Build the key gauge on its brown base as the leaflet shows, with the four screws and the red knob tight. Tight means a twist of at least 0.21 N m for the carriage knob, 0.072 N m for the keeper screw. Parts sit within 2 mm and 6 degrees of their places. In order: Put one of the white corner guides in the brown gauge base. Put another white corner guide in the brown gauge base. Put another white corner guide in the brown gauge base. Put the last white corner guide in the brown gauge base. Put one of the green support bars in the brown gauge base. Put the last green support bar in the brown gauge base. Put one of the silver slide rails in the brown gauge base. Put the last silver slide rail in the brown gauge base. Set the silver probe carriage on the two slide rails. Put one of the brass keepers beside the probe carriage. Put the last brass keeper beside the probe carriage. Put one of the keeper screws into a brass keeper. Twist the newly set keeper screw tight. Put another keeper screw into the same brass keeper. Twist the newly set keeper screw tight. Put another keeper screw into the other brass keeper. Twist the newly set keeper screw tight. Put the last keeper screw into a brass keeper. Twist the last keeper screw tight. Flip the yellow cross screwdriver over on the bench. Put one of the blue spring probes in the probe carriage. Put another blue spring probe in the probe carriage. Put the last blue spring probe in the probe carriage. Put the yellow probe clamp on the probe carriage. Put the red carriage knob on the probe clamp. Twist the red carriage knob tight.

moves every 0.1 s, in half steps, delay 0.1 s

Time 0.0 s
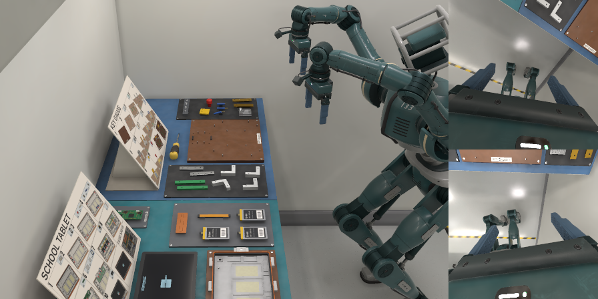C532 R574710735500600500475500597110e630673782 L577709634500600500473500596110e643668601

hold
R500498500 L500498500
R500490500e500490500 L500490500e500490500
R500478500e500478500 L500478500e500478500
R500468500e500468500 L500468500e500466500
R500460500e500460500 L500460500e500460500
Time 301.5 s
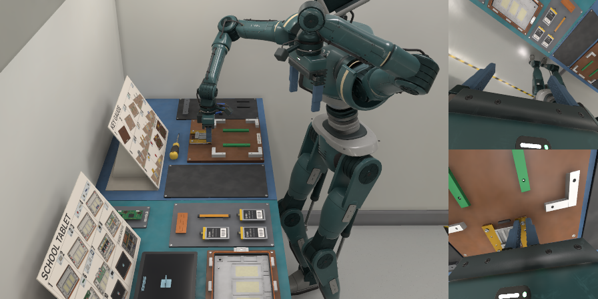C532 R485773701500600500508500400012e507676759 L552653548500600501465500594110e619632543

R500502500500386500500
R500502500500396500500
R500502500500436500500
R500502500500476500500
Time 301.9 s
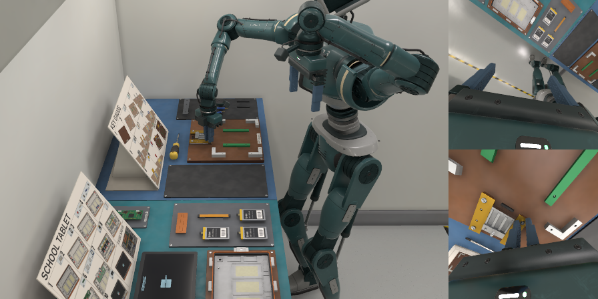C532 R485774701500600500578500437012e506675758 L552653548500600501465500594110e619632543

hold
R500500500500500500488
hold
hold
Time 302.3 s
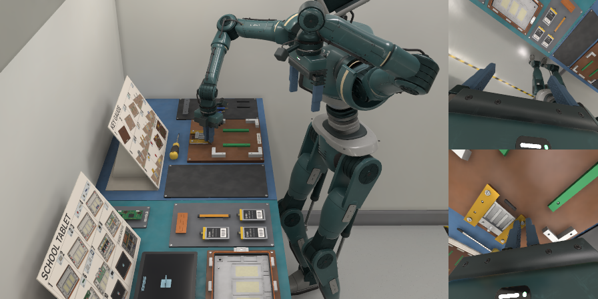C532 R485774701500600500584500446011e506675758 L552653548500600501465500594110e619632543

R502502500
hold
hold
R502502500500542500500
R502502500500584500500
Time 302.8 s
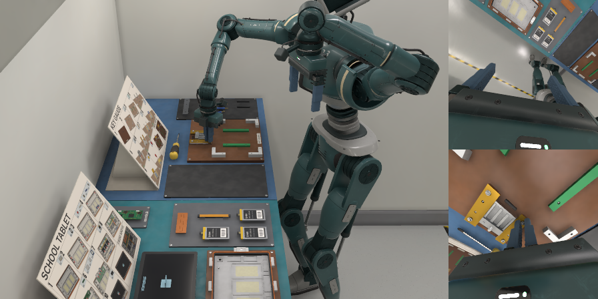C532 R484774701500600500582500443007e506675758 L552653548500600501465500594110e619632543

R502502500500602500500e502506502
R502502500500606500500
R502502498500606500500
R502502498498606500500e502504502
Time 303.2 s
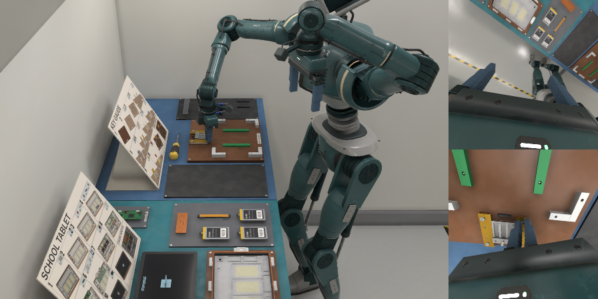C532 R484774701499600500522500403007e506676759 L552653548500600501465500594110e619632543

R502502498498606500500
R502502498500604498500
R502502498500606498500
R502502496498606500500
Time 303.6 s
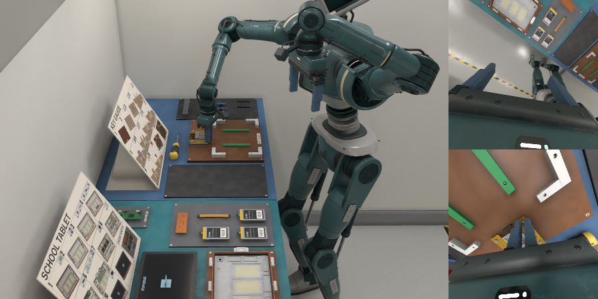C532 R484774702500600501449500414007e507678759 L552653548500600501465500594110e619632543

R502502496498604500500e504506504
R502502496498604500500
R502502496500606500500
R502502496500606500500
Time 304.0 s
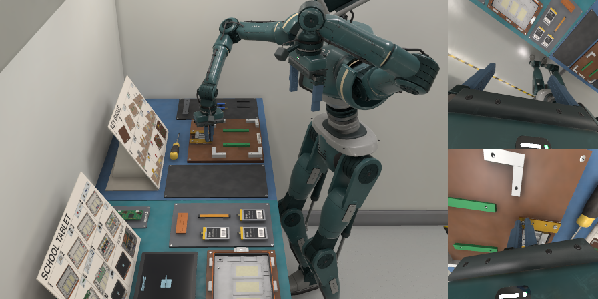C532 R485774702500600500404500473007e508679760 L552653548500600501465500594110e619632543

R500502496498606500500e502506502
R500502496498604500500
R500502496498604500500
R500502496498606500500
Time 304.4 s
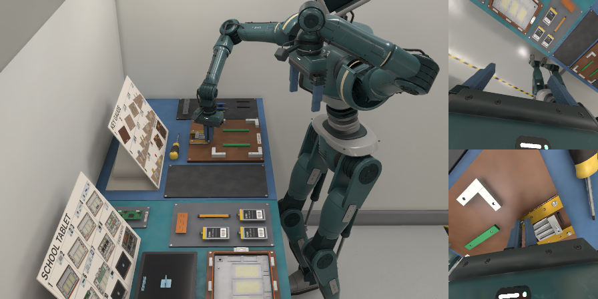C532 R485774702500600501412500547007e509681761 L553653548500600501465500594110e619632543

R498502496498606502500e502506500
R498502496500604502500
R498502496500604500500
R498502496498608500500
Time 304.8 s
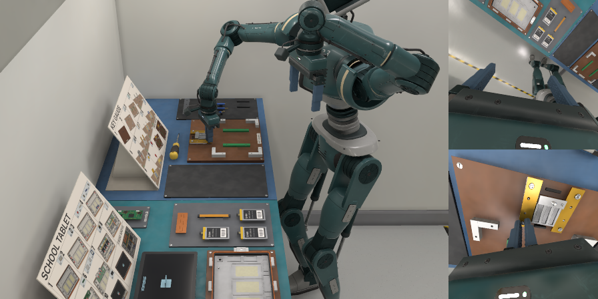C532 R485774702500600501469499595007e509682762 L553653548500600501465500594110e619632543

R498502498498606502500e504508502
R500502498500598502511
R500500498500564500500
R500500498498524500500
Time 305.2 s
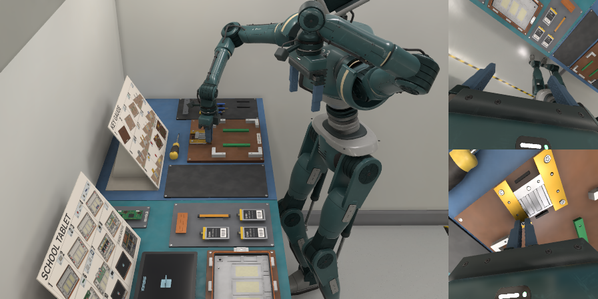C532 R485774701500600501538500592013e510684762 L552653548500600501465500594110e619632543

hold
hold
R498500500500500500500
hold
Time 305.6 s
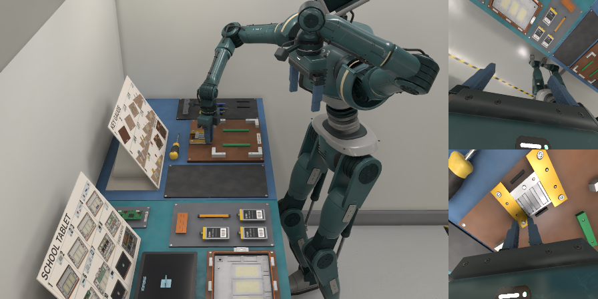C532 R485774701500600500543500591019e511685763 L552653548500600501465500594110e619632543

hold
hold
R500488500
R500472500
R498448500
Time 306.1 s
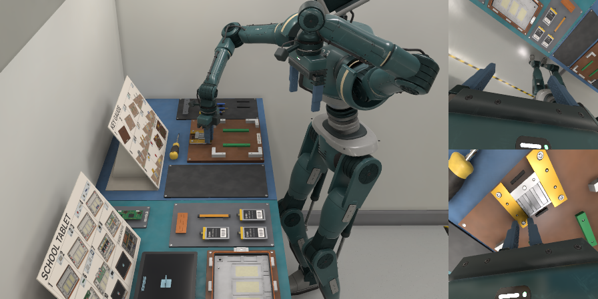C532 R485773701500600500543500590019e511684763 L552653548500600501465500594110e619632543

R494432495500506500523
R478440482500530500500e491478493
R461462468500558500500e477490470
R444484455500582498500e465502447
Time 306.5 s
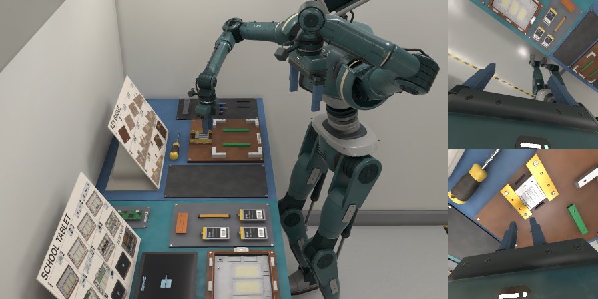C532 R483761700500600499550501586032e511680764 L553653548500600501465500594110e619632543

R433498446502594500500
R431506446508586503500
R434512450516572505500
R437514458533552509500
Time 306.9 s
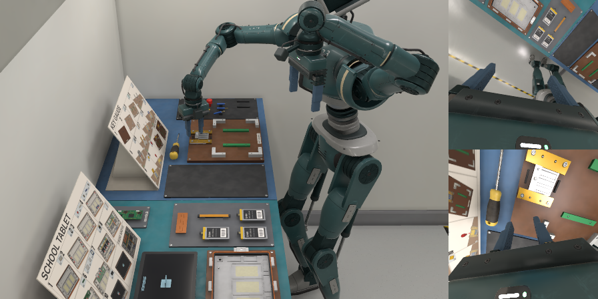C532 R470760689500600502591499541042e503682751 L552653548500600501465500594110e619632543

R441514465547536510500
R449512469547526508500
R456512474543520508500
R462512479537516507500
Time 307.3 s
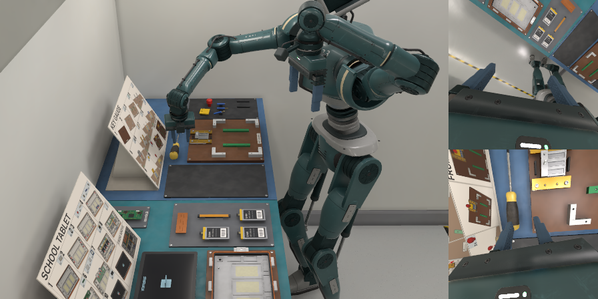C532 R457762681499595530599497511042e497685724 L552653548500600501465500594110e619632543

R469508483530512505500
R479506488522508504500
R488504495512504503500
hold
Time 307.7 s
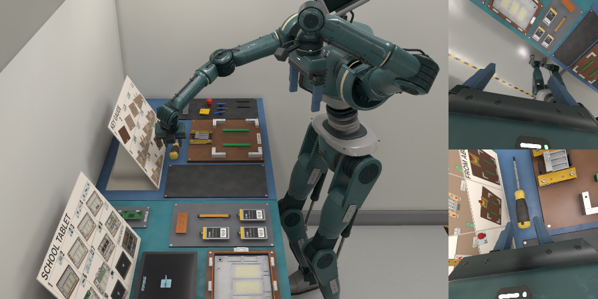C532 R451764677501587550600499499042e500690700 L552653548500600501465500594110e619632543

R498500502502500500500
hold
hold
hold
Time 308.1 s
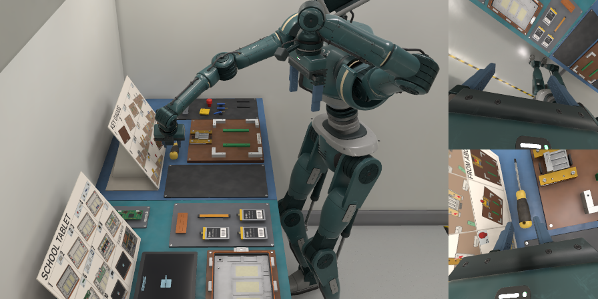C532 R450764677501585552600500499042e501691696 L552653548500600501465500594110e619632543

hold
R500510504
R501522506500502500500
R503538510500504500500
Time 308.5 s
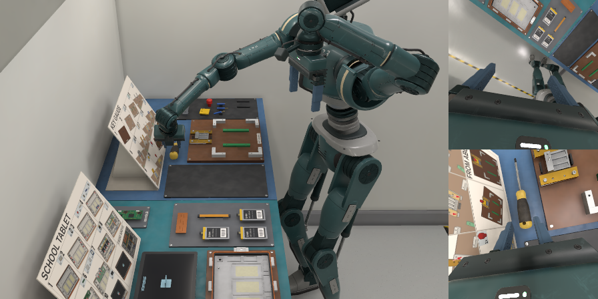C532 R450766678501585552600500499042e501691696 L552653548500600501465500594110e619632543

R503546512500504502500
R503546514
R501540512
R499530508
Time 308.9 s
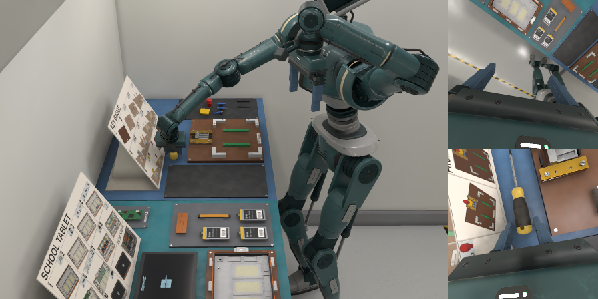C532 R451775680502585552600500496042e504697694 L552653548500600501465500594110e619632543

R500520502500500500500
R500510500
hold
hold
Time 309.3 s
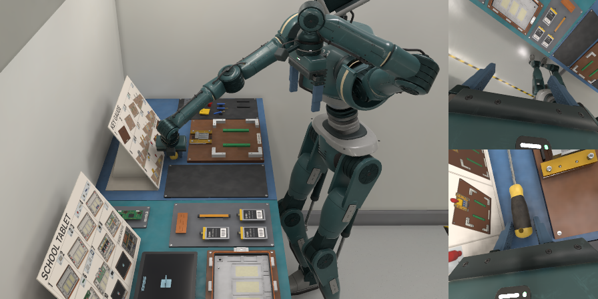C532 R451778681502585552600500496042e507700689 L552653548500600501465500594110e619632543

R500500500500500500460
R500500500500500500460
R500500500500500500462
hold
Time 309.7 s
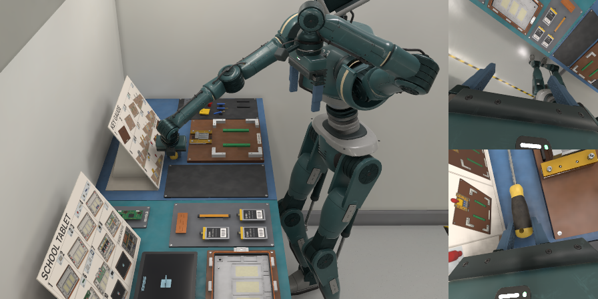C532 R451778681502585552600500496033e507700689 L552653548500600501465500594110e619632543

hold
hold
R500488500
R500476500498500500500
R502464502490500501500e457458577
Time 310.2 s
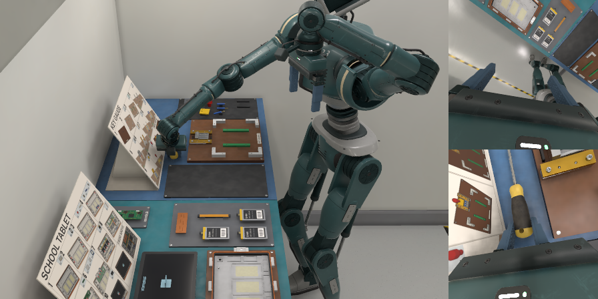C532 R451777681501585552600500496032e506700691 L552653548500600501465499594110e619632543

R510460501482500500500e456450592
R514458501476502500500
R516454497470502499500
R518440498460500500500
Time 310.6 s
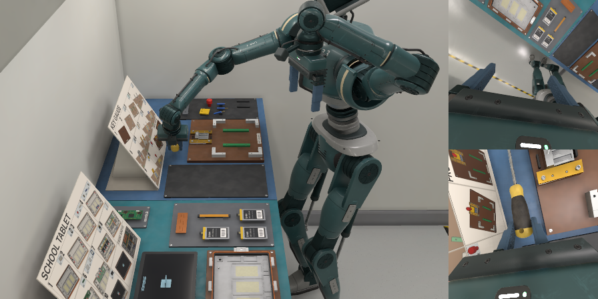C532 R453769681501592540600501496032e498690709 L552653548500600501465500594110e619632543

R524426498450500500500
R530414501438500500500
R532404501426500501500e538468660
R514406503418500501500e555482647
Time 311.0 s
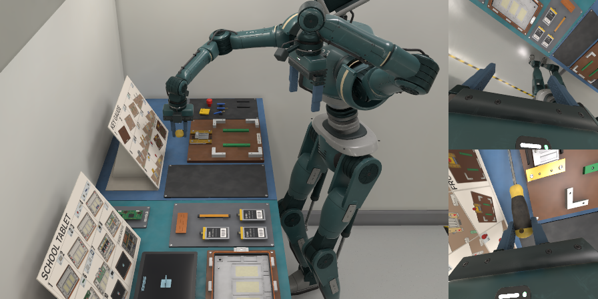C532 R458753681499600501600501497032e498682737 L552653548500600501465499594110e619632543

R490412505414500500500e562498620
R467432505407500502500
R454454502405500504500
R453478504421502503500
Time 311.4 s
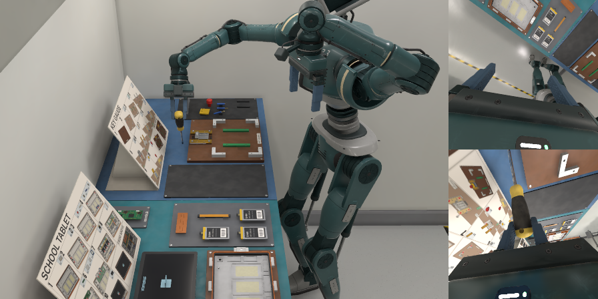C532 R456736681499580441600499497032e510681763 L553653548500600501465499594110e619632543

R463498505449504504500
R480512502472502502500
R494518499
R500516500
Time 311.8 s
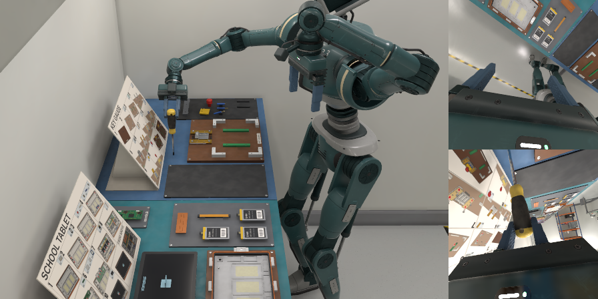C532 R450736682497556417600500496032e515690765 L552653548500600501465499594110e619632543

hold
hold
R500518500516500499508
R500520502530500499500
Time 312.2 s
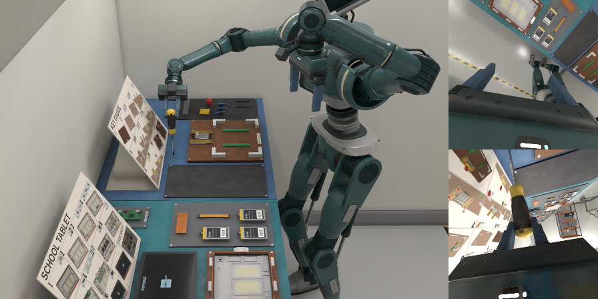C532 R450736682497556417600500496032e515691765 L553653548500600501465499594110e619632543

R500520504540500500500
R501520506542500498500
R501520508544500498508
R499518508544500500500
